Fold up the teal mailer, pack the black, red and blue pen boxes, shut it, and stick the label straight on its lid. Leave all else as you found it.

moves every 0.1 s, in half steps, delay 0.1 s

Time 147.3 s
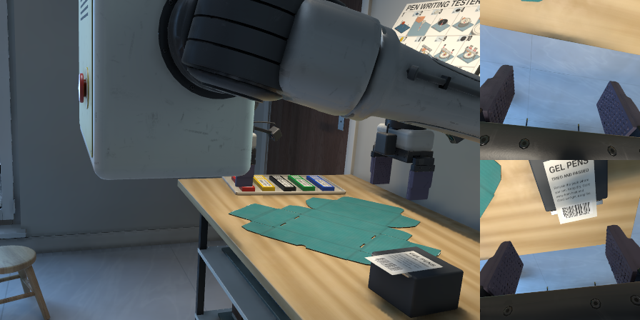C512 R572555465500600500534500406094e589517385 L500570525500600500534500406094e426554541

hold
B500503501
B500510503
B500519505
B500530508
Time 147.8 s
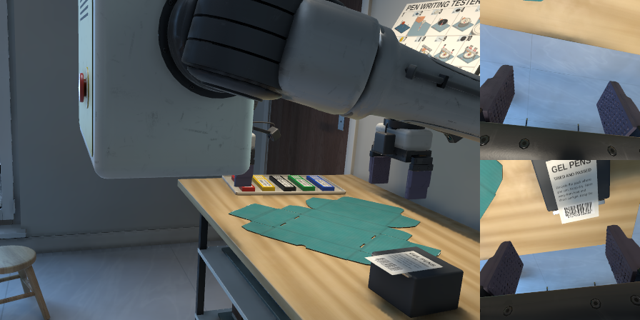C512 R571555467500600500535500406094e589517387 L499570527500600500535500406094e425554542

B501540511
B501549514
B502555516
B503561517
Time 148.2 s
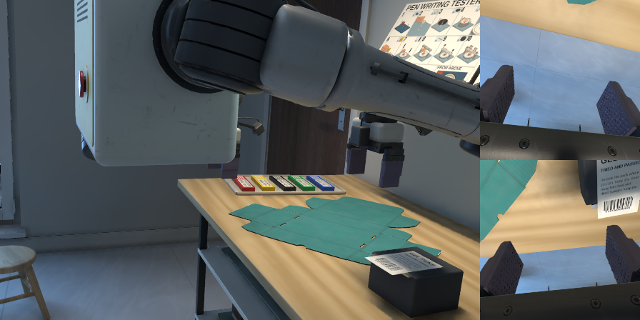C512 R564555486500600500538500407094e585517404 L490570544500600500538500408094e416554555

B503567519
B504571520
B506572521
B507572520
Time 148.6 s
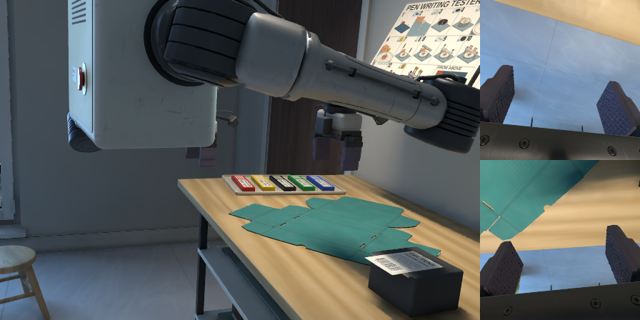C512 R551555518500600500543500410094e577517436 L474570572500600500543500410094e401554577

B508571520
B509569519
B509565519
B509560517
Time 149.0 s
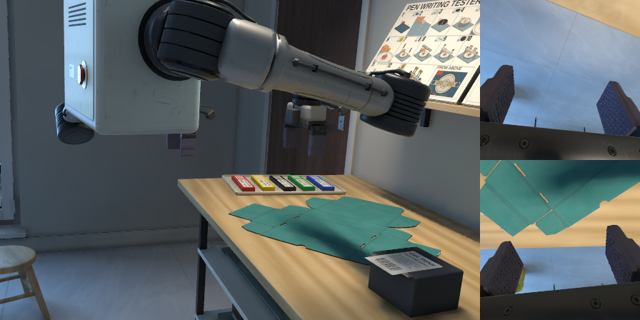C512 R538555551500600500548500412094e568517471 L458570601500600500548500412094e384554602

B509554516
B508545513
B507537511
B505527508
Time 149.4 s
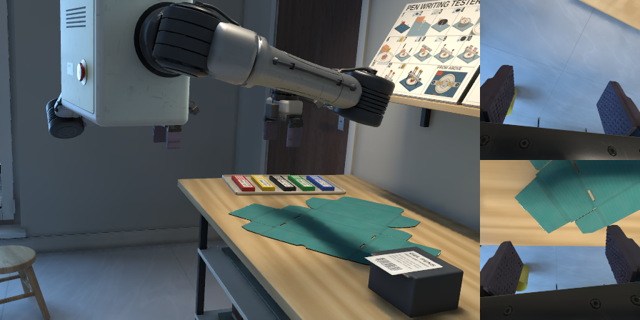C512 R528555576500600500552500414094e561517498 L446570622500600500552500414094e371554620

B504518505
hold
hold
hold
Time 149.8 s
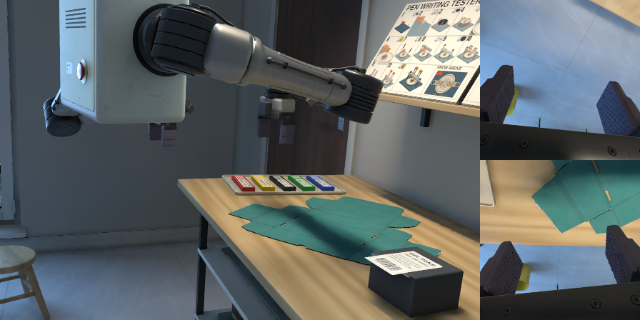C512 R525555583500600500553500415094e558517508 L443570628500600500553500415094e367554627

hold
hold
hold
hold
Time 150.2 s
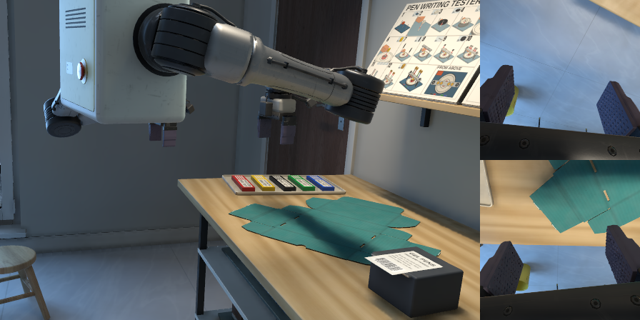C512 R526555582500600500553500415094e559517508 L443570627500600500553500415094e367554627

hold
E494500
E475502
E445505
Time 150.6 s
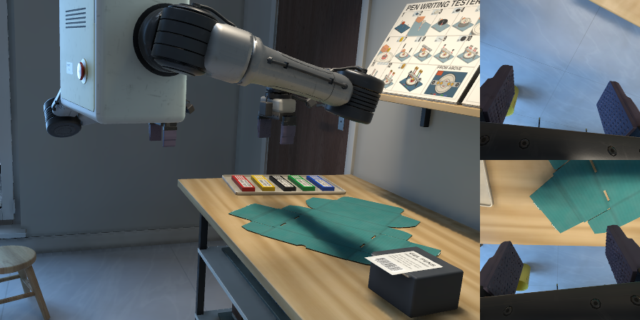C512 R526555582500600500553500415094e559517508 L443570627500600500553500415094e367554627

E410507
E379510
E357511
E347512
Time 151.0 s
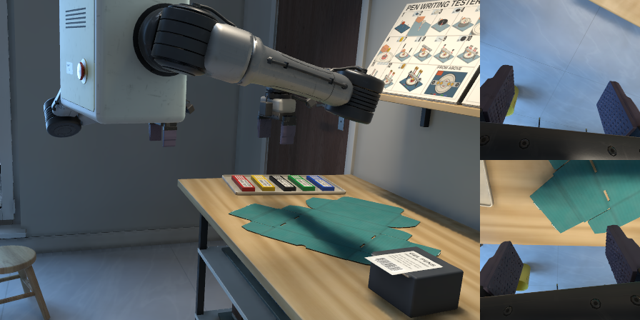C512 R526555582500600500553500415094e559517508 L443570627500600500553500415094e367554627

E349512
E363511
E389509
E424506
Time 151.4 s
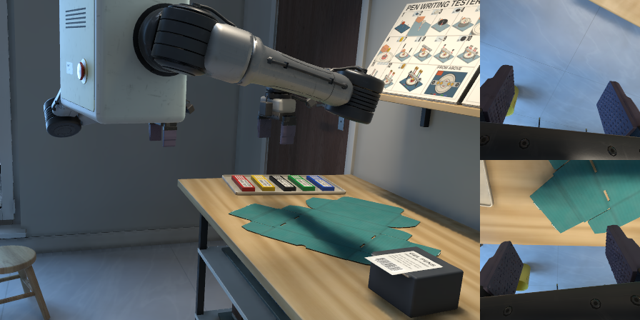C512 R526555582500600500553500415094e559517508 L443570627500600500553500415094e367554627

hold
hold
hold
hold
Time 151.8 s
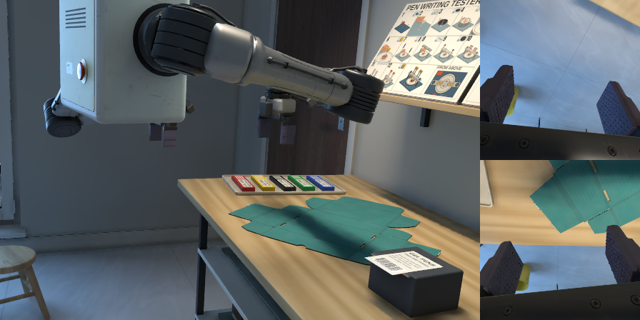C512 R526555582500600500553500415094e559517508 L443570627500600500553500415094e367554627

hold
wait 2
R539520483500494500460 L540512487500494500460e533490534
R578540466500488500460 L579524475500488500460e571488560
R605550454500484500460 L602530469500484500460e595496564
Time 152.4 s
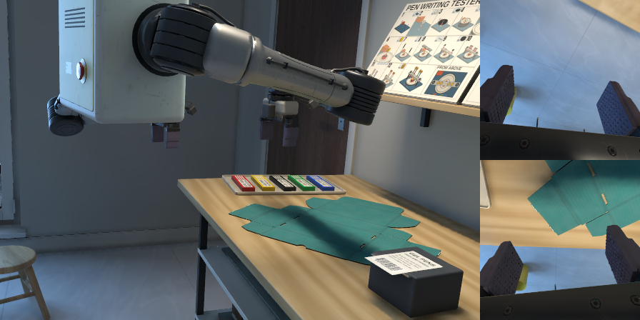C512 R530558580500600500555500416094e559517506 L447572626500600500555500416094e369554629

R603548453500484500500 L603530467498482499500e603508547
R596550455500484500500 L596530468498482499460e605512533
R594550456500484500460 L596528468500484500460e605510525
R598548456501484498460 L599528466501484498460e607508519
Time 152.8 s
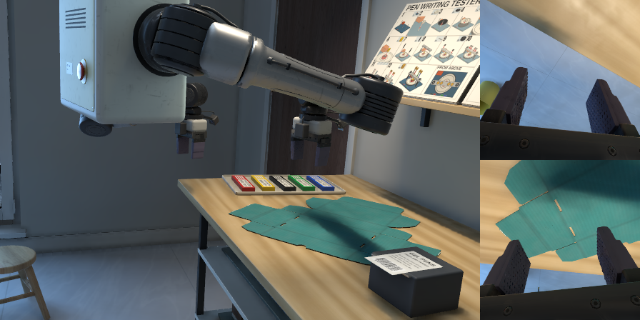C512 R550568571499600500564500423072e563520492 L467578619499600500565500424063e389554639

R600546456501484498460 L601530467501484498460e604502516
R598548456500484500460 L598530468498484499460e603496512
R596548457500484500460 L598528470498484499460e603492507
R595550457500484500460 L598528470501484498500e599494498
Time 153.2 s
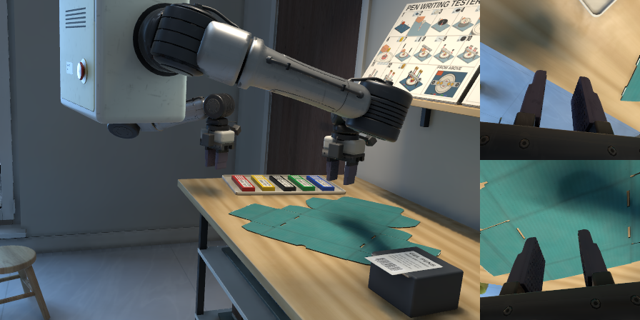C512 R571578562499600500573500431036e565522482 L488584613499600500573500432027e411555643

R598548456501484498500 L598530468501484498500e598502487
R598548456501484498500 L596530468500484500500e593512471
R598550456500484500500 L596532468498484499500e589520459
R597548457500488500500 L596534468
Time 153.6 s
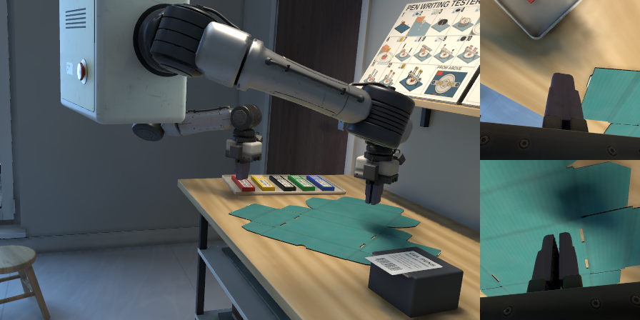C512 R591588553500600500580500440000e564524478 L508590606499600500580501441000e432555640

R595546457 L595536471501494498500
R590542459501498498500 L589536471
R580538465 L577534476
R550524480 L545522485
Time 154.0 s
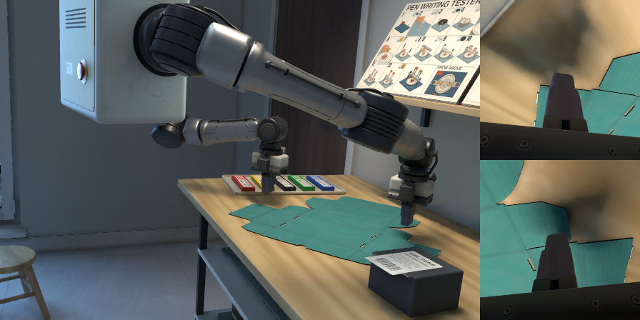C512 R610597544500600500583500443000e563527481 L527598600500600500583500444000e449558630

L516508495
hold
hold
hold
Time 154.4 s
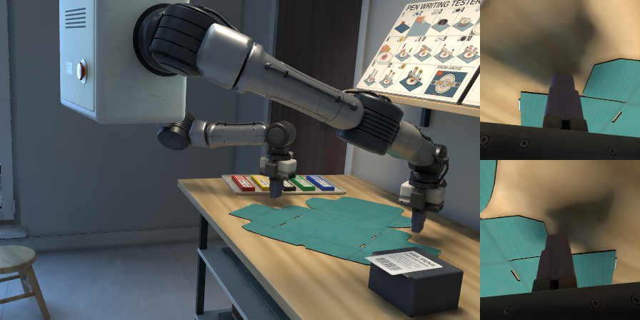C512 R614600542500600500583500444000e562528485 L530600599500600500583500444000e454559627

hold
R500500500
R502500501
hold
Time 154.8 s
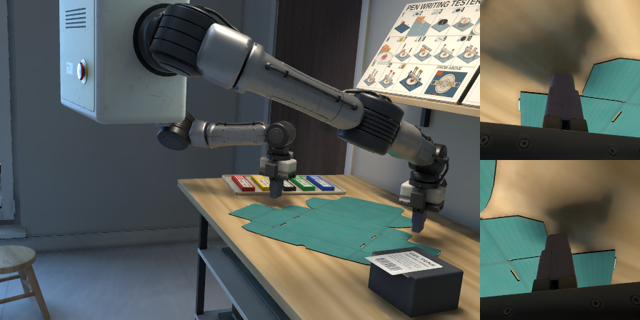C512 R614600542500600500583500443000e562528485 L531600599500600500583500444000e454559627

hold
hold
hold
R509506497 L513506500
R519514493 L524514497500502500500
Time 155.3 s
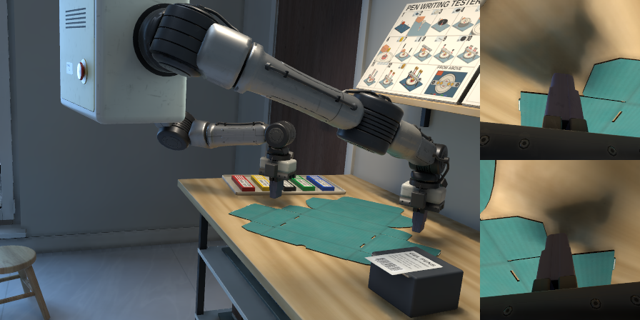C512 R615600542500600500582500443000e562528485 L531600599500600500583500444000e454559627

R516524495 L520524496
R507528498 L507530498
R500528500 L497528501
R498522499 L498520499
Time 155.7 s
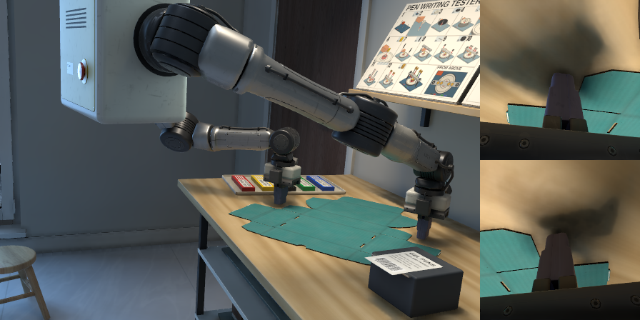C512 R618604541500600500582500443000e560530489 L534605599500600500582500443000e456559624

R503512499 L502510501
L503508499
hold
hold
R487504508 L512504487
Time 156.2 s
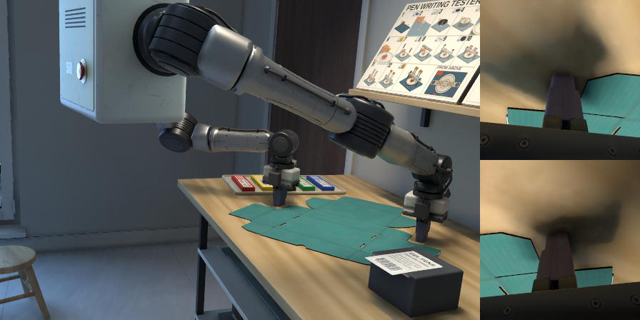C512 R617606541500600500582500443000e560531491 L533606599500600500582500443000e456560624

R474500515 L520502477500498500500
R474498515 L521500475
R486496504 L509498484
R496488501 L504488495
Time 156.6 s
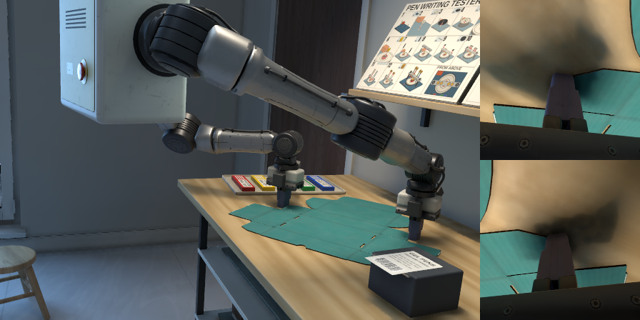C512 R614605543500600500583500444000e560532488 L536606596500600500583500444000e459560621

R496480501 L507480498500502500500
R486482485500508500500e513486460 L515482505498510499500
R477492466500520500500e512488435 L524490510499520497500
R469498452502526501500 L528496511499526497500
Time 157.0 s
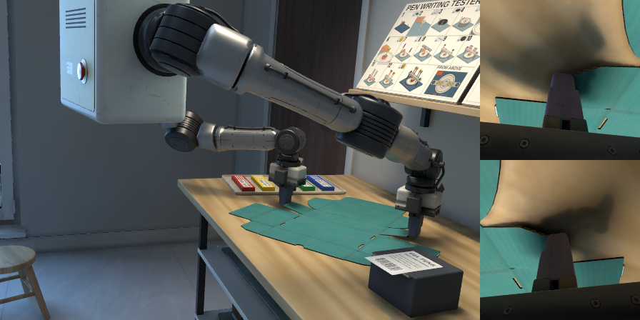C512 R612602541501600499580499440000e561530484 L538603597499600500580501440000e460559621

R465500451501526503500 L529498509500528500500
R463498452501526503500 L529498509500528500500
R462498454501526503500 L531496508499526497500
R460498454502526501500 L532496504499526497500
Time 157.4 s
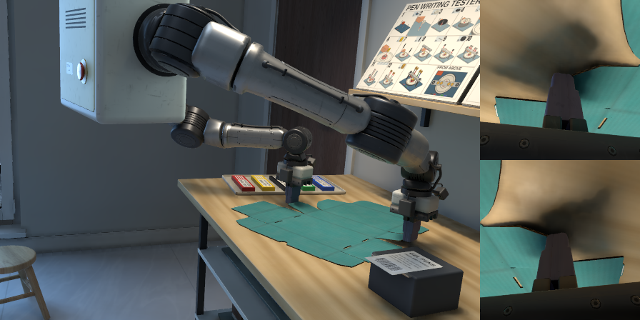C512 R606602531501600499567499426000e563529469 L543603599499600500567501426000e465555621

R458500455502526501500 L531496501500528500500
R457500457501526503500 L532496498500528500500
R454500458501526503500 L533496496499526497500
R452498460500526500500e491490443 L532498493499526497500
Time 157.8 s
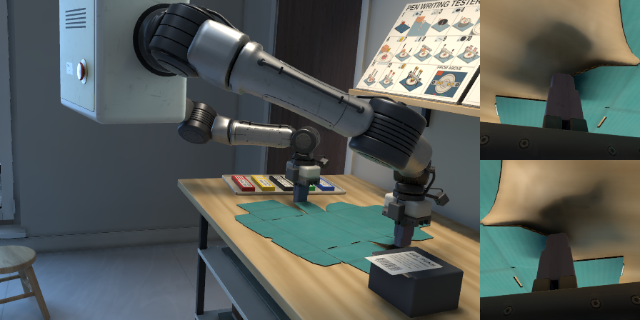C512 R598602521500600500552500415000e561529455 L549602600499600501552501415000e470552620

R449498461500526500500 L530498491498528499500
R449498463501526503500 L531496489498528499500
R447498462501526503500 L530496486500526500500
R444498464502528501500 L529496482501526498500
